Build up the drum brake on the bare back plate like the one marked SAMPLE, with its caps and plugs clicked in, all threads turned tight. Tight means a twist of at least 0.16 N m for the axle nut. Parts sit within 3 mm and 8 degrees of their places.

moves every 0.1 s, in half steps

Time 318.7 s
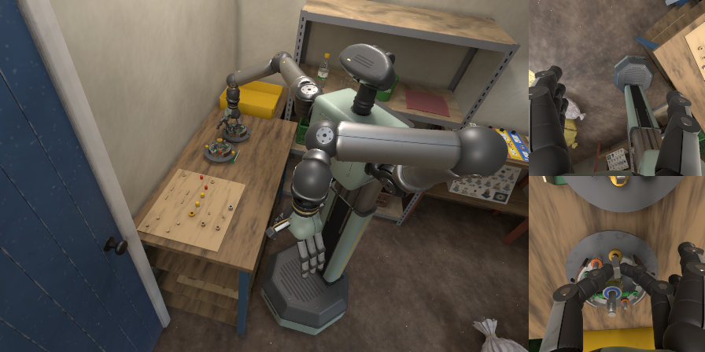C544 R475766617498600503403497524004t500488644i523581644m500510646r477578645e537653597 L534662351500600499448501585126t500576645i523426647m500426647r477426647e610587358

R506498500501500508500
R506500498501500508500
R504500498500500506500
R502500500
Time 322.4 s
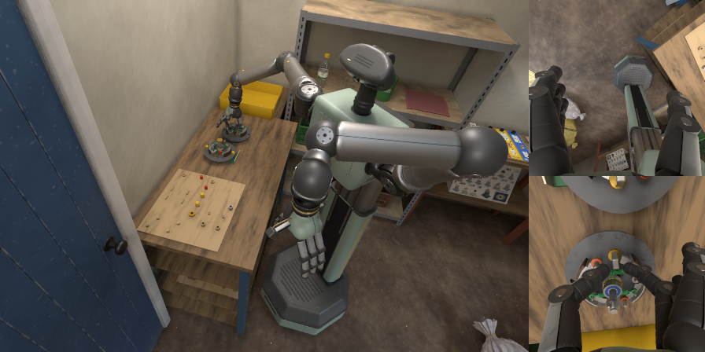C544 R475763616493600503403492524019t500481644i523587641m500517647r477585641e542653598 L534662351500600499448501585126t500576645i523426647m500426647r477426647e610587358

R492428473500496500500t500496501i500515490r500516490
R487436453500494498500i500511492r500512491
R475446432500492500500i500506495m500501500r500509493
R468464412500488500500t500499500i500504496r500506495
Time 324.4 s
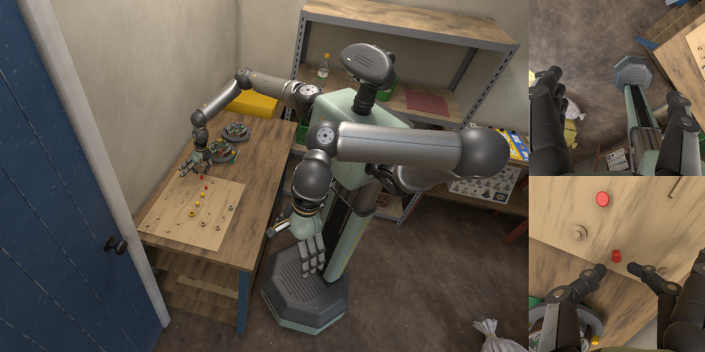C544 R442774528495600500405495469025t500478645i523600632m500521647r477601631e494663569 L534662351500600499448500585126t500576645i523426647m500426647r477426647e611587357

R502498498
R502498498
hold
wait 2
R502504500
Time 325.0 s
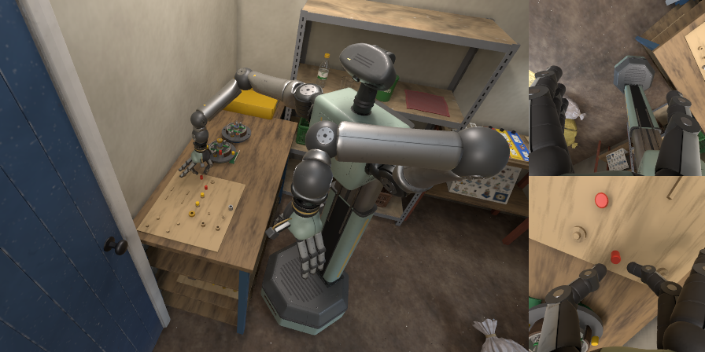C544 R442775528495600500405495469025t500478645i523600632m500521647r477601631e494663569 L534662351500600500448500585126t500576645i523426647m500426647r477426647e610587358

R502510500
R502518500
R502522500
R502520500
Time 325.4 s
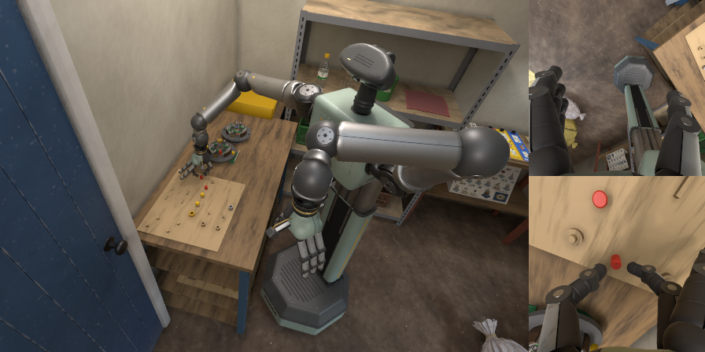C544 R442779528495600500405495469025t500478645i523600632m500521647r477601631e493665568 L534662351500600499448501585126t500576645i523426647m500426647r477426647e610587358

R502516500
R502510500
R504506500
R504502498
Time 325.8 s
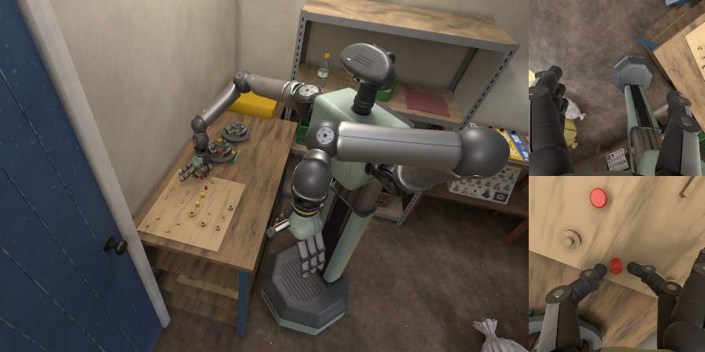C544 R442782528495600500405495469025t500478645i523600632m500521647r477601631e492666567 L534662351500600499448501585126t500576645i523426647m500426647r477426647e610587358

hold
hold
Rt500502500i500503498m500498500r500502498
Rt500505500m500495500
Rm500495500
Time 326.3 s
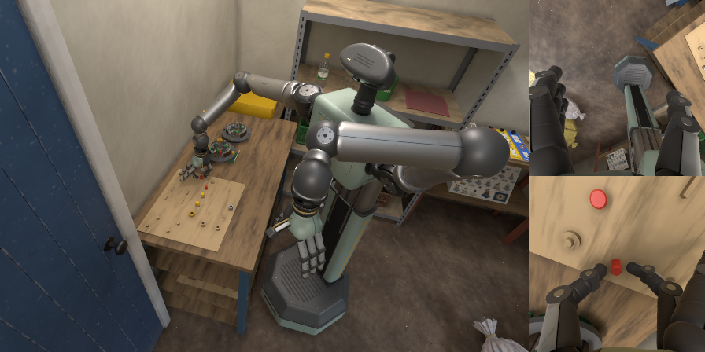C544 R442782528495600500405495469024t500478645i523601631m500520647r477600631e492666567 L534662351500600499448500585126t500576645i523426647m500426647r477426647e610587358

Rt500505500m500495500
Rt500505500m500494500
Rt500505500m500495500
Rt500505500m500495500
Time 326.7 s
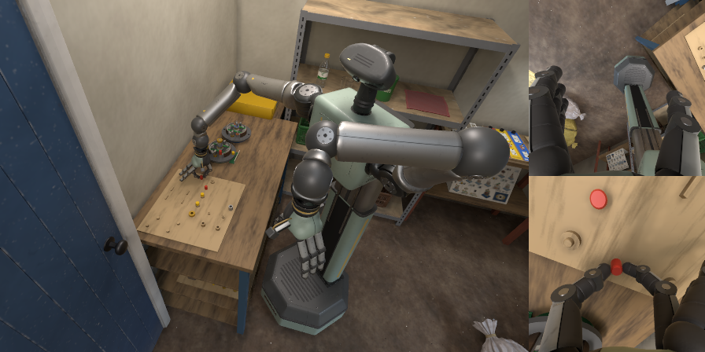C544 R442782528495600500405495469012t500484645i523602629m500514647r477600631e492666567 L534662351500600499448500585126t500576645i523426647m500426647r477426647e610587358

Rt500503499m500495498r500502498
Rt500506497i500496504m500490495r500500499
Rt500509495i500494505m500484492r500496503
Ri500494505m500485493r500494505
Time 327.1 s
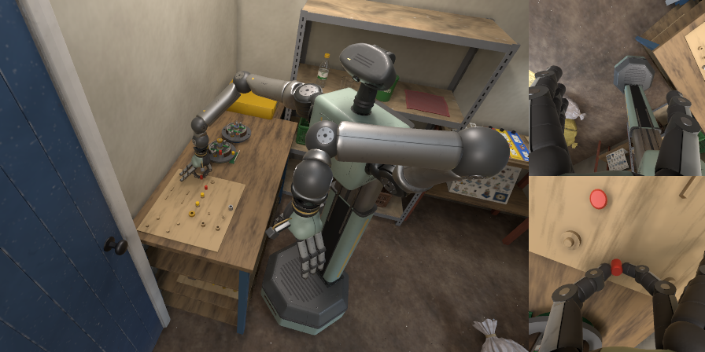C544 R442782528495600500405495469010t500485645i523600632m500512646r477597634e492666567 L534662351500600499448500585126t500576645i523426647m500426647r477426647e610587358

Rt500510496i500494505r500495504
Ri500494505r500496503
Ri500493505
hold
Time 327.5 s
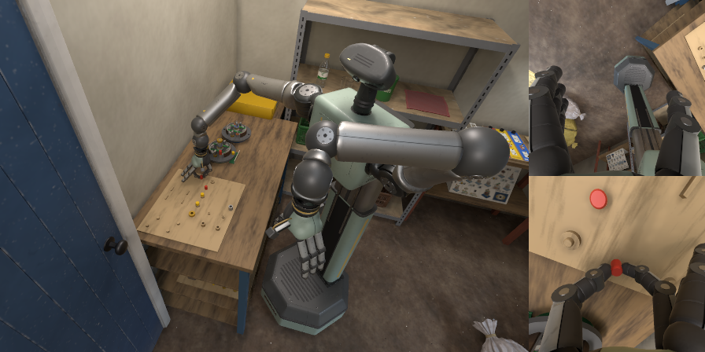C544 R442782528495600500405495469009t500485644i523594636m500512646r477592638e492666567 L534662351500600499448501585126t500576645i523426647m500426647r477426647e610587358

hold
R502496500i500495503r500498501
R502494500i500494503
R502492500
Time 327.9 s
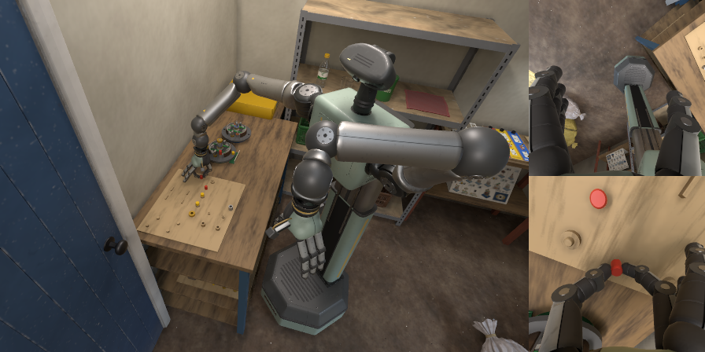C544 R442781528495600500405495469009t500485644i523585642m500512646r477588640e492666567 L534662351500600499448501585126t500576645i523426647m500426647r477426647e610587358

R504490500i500495502r500497501
R504486506i500495502r500496502
R507480516500498500500i500495503r500495503
R514464533i500496502r500494503
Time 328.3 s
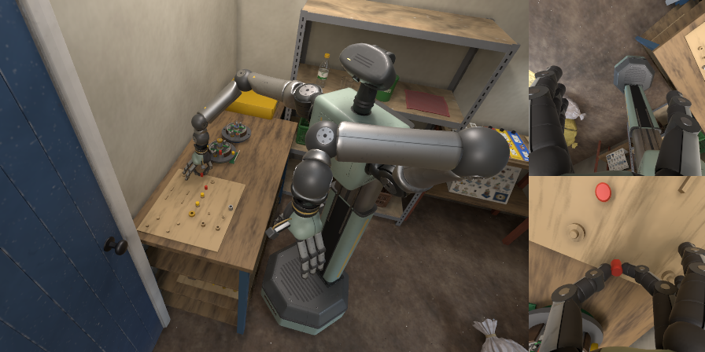C544 R443778531495600500405495468009t500485644i523580644m500512646r477584642e494665569 L534662351500600500448500585126t500576645i523426647m500426647r477426647e610587358

R520446553
R528428578500498500500
R535416598r500497501
R540410611500496500500
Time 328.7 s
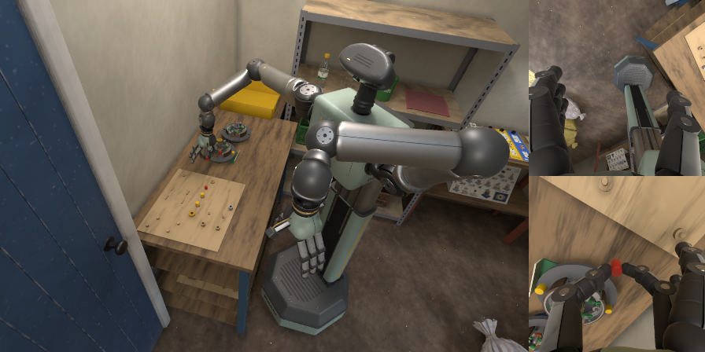C544 R448762549495600500406495467009t500485644i523578645m500512646r477579645e506657582 L534662351500600500448500585126t500576645i523426647m500426647r477426647e610587357

R542416613500494498500e584474556
R543426619500494498500e582484546
R541442617500494500500e579488538
R541462617500494500500e566480525
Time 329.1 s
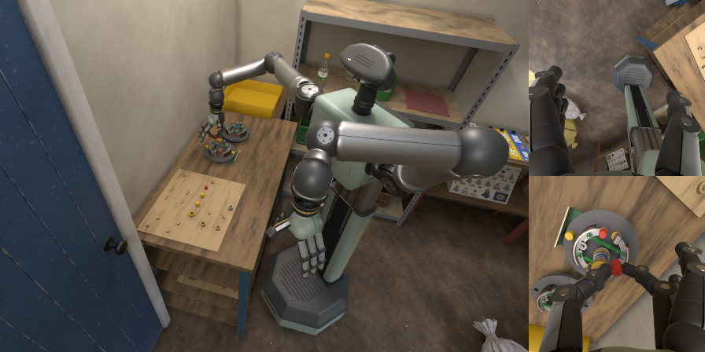C544 R457747575495600499408495462009t500485644i523578645m500512646r477578645e526653593 L534662351500600500448500585126t500576645i523426647m500426647r477426647e610587358

R543480619502492498500e556474520
R543490619502492500500e545474513
R541496617500494500500e537480509
R541502617500494500500e527486506
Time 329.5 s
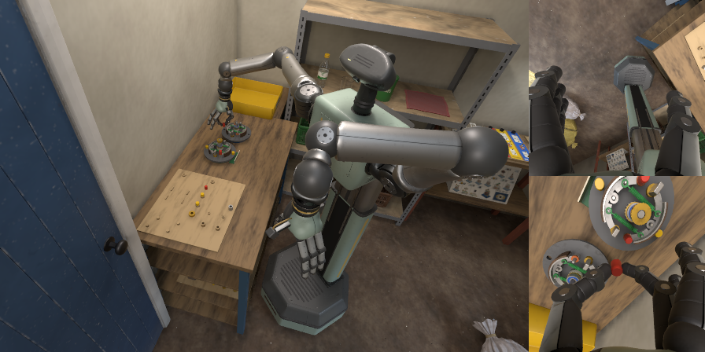C544 R466745602496600499410496457009t500485644i523578645m500512646r477578645e537647597 L534662351500600499448500585126t500576645i523426647m500426647r477426647e610587358

R541508619502494500500e514494503
R541518617502494500500e506496502
R542532611500496500500e492504499
R538548604500498500500e478516498
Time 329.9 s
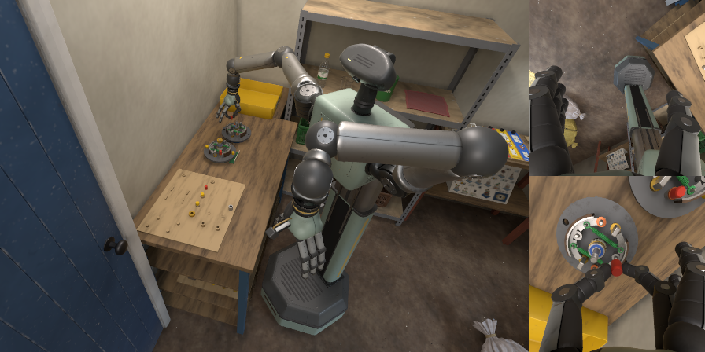C544 R475751628496600499411496454009t500485644i523578645m500512646r477578645e538647597 L534662351500600500448500585126t500576645i523426647m500426647r477426647e610587358

R533558592502498500500
R525554568
R517544545502498502500
R510526523
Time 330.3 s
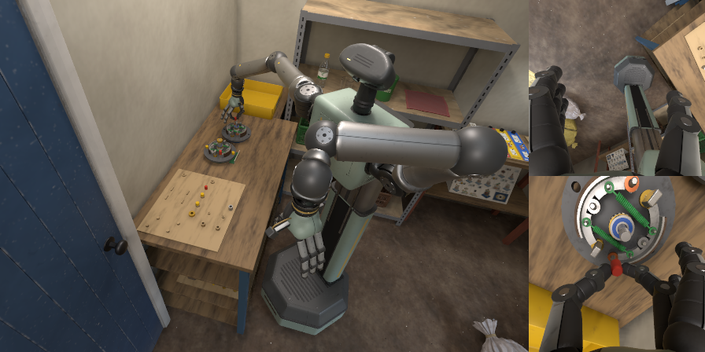C544 R479762642496600499412497452009t500485644i523578645m500512646r477578645e531652595 L534662351500600499448501585126t500576645i523426647m500426647r477426647e610587358

R507512512
hold
R504500500500500500500
hold
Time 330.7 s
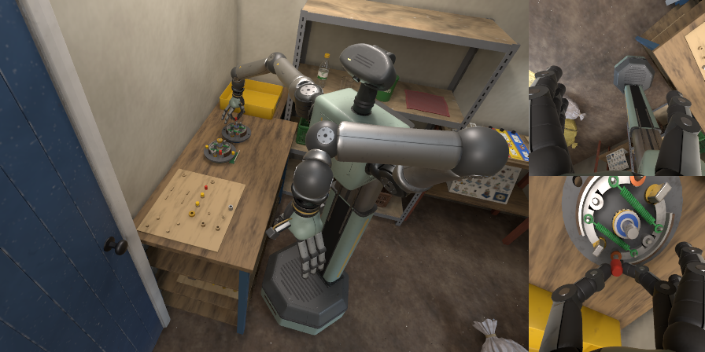C544 R479763642496600499412496452009t500485644i523578645m500512646r477578645e530654595 L534662351500600500448500585126t500576645i523426647m500426647r477426647e610587358

hold
hold
hold
R504500498
R504504498500500502500
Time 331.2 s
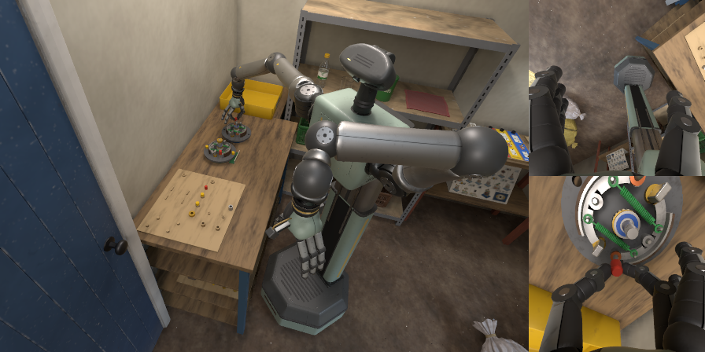C544 R479764642496600500412496452009t500485644i523578645m500512646r477578645e530654595 L534662351500600499448501585126t500576645i523426647m500426647r477426647e610587358

R502506498
R502506500498500502500
R502504500
R502504500
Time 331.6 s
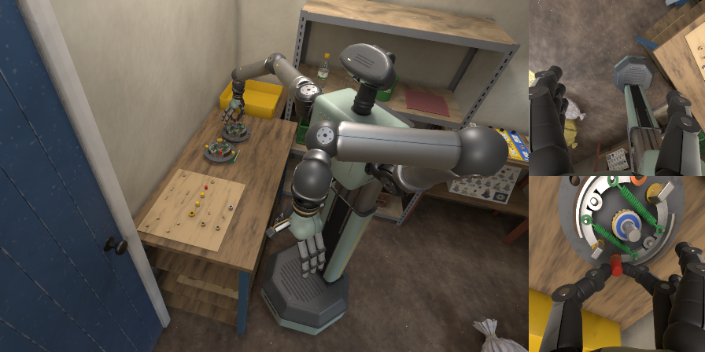C544 R479765642495600499412495452009t500485644i523578645m500512646r477578645e529655595 L534662351500600499448500585126t500576645i523426647m500426647r477426647e610587358

R504504498
R502502498
hold
hold
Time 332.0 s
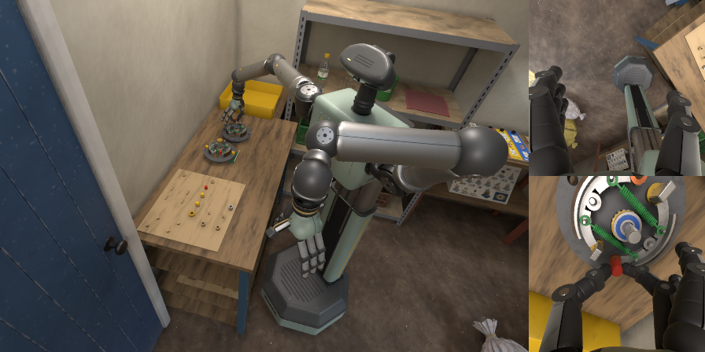C544 R479766642495600499412495452009t500485644i523578645m500512646r477578645e529655595 L534662351500600499448501585126t500576645i523426647m500426647r477426647e610587358

hold
R504502500t500517493i500503498m500475488r500503499
R504506500500500502500t500526486i500504498m500463476
R504508498t500529483i500502499m500459471r500502499
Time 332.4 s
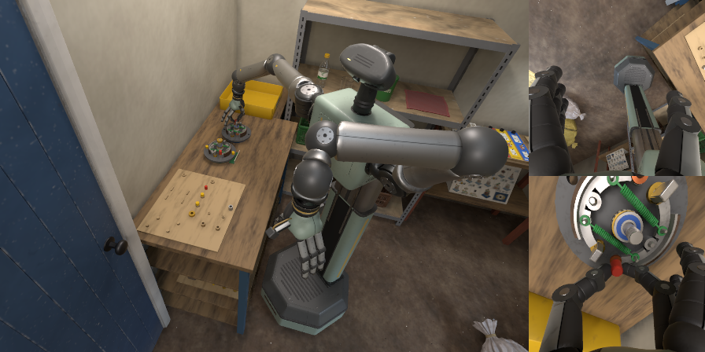C544 R479767642494600499412495452008t500486644i523580644m500512646r477580644e529655595 L534662351500600499448501585126t500576645i523426647m500426647r477426647e610587358

R504508498t500522489i500500501m500467481r500499500
Rt500507497i500498501m500488495
Rt500499500m500500501
Rt500498500m500501500
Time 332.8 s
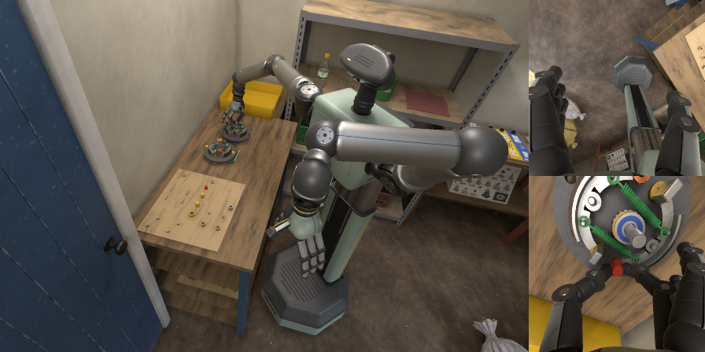C544 R479769642494600499412494452009t500486644i523579645m500513646r477579644e529656595 L534662351500600499448501585126t500576645i523426647m500426647r477426647e610587358

hold
Rt500499500m500500499
Rt500497500m500502499
Rt500496500m500503499
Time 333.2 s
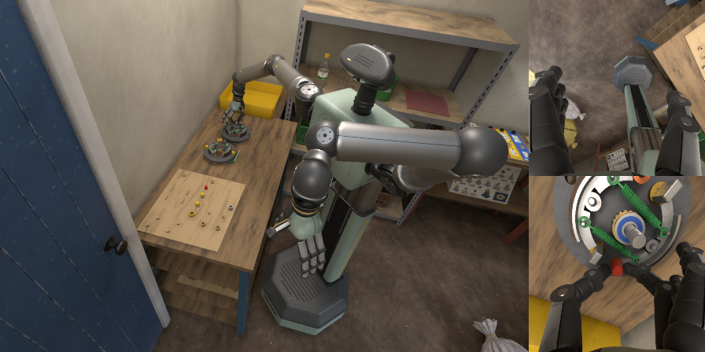C544 R479769642494600499412494452013t500483644i523578645m500515646r477579644e529656595 L534662351500600499448500585126t500576645i523426647m500426647r477426647e610587358

hold
Rt500498500i500509495m500503500r500509496
R502496500i500514492m500502501r500516491
R502488500i500514492r500516490
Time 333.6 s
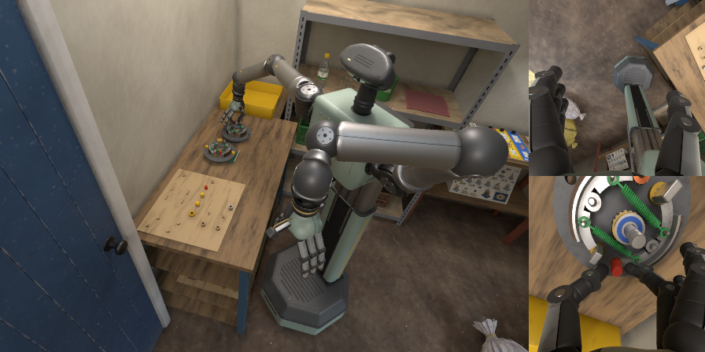C544 R479769642494600499412494452019t500480644i523582643m500517646r477583643e529656595 L534662351500600499448500585126t500576645i523426647m500426647r477426647e610587358

R502480498502500496500t500501501i500518488m500500501r500516488
R500474498503500492500t500504500m500496500
R498476498505500490500m500495500
R500484498505500492500t500505500m500495500
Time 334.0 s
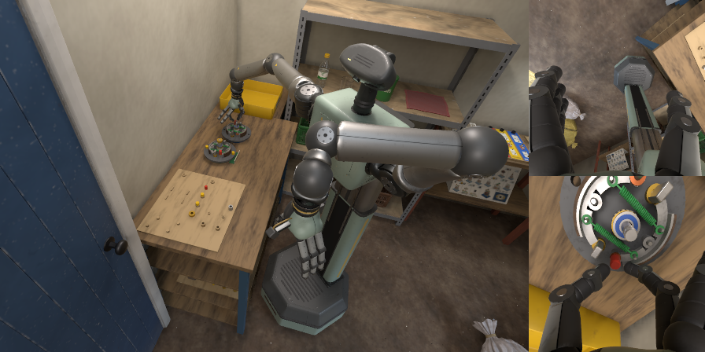C544 R479764642499600501412500452015t500483645i523602630m500516647r477601630e527654594 L534662351500600499448501585126t500576645i523426647m500426647r477426647e610587358

Rt500505500m500495500
R502502500m500495500
R504506500t500505500m500495500
R502508500t500505500m500495500
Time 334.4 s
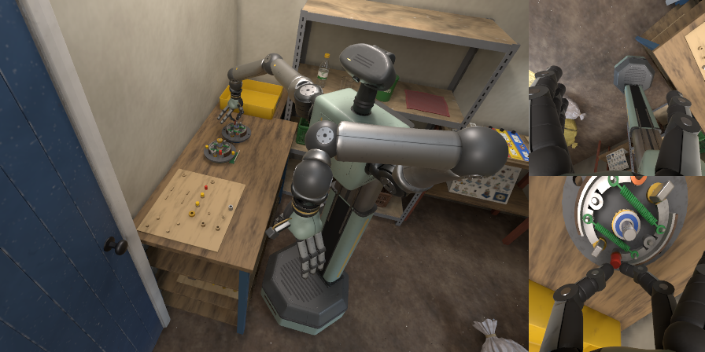C544 R479765642501600502412502452005t500487645i523602630m500510647r477602629e526654593 L534662351500600499448501585126t500576645i523426647m500426647r477426647e610587358

R502508498t500505500m500495500
R502506498t500505500m500495500
R502508498t500501499m500498499
R502514498t500505498i500499500m500491496r500498502
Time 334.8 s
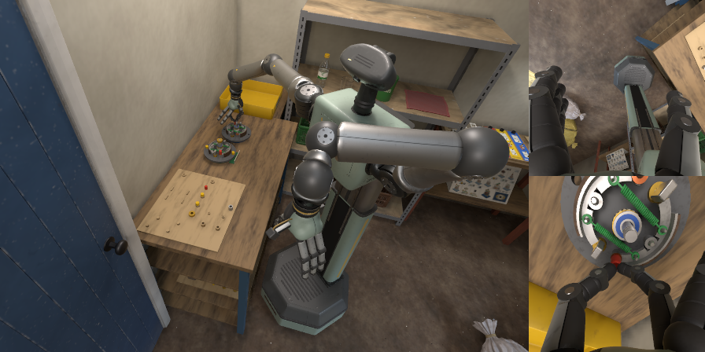C544 R479766642501600503412502452000t500490645i523602630m500508647r477602629e525655593 L534662350500600500448500585126t500576645i523426647m500426647r477426647e610587358

R502516498i500499501r500497503
R502520498t500505498i500499501r500496504
R500522498r500496503
R500522498r500499501
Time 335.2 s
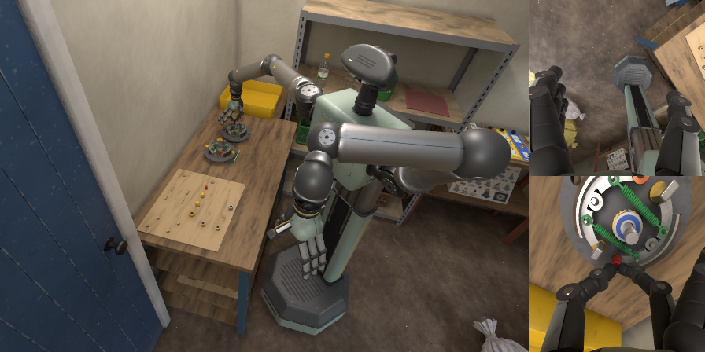C544 R479766642501600503412502452000t500491644i523599632m500508646r477600632e524656593 L535663350500600500448500585126t500576645i523426647m500426647r477426647e610587358

hold
Ri500499501r500499501
R500520498r500499501
R502512498t500503499i500500499m500494498r500500499
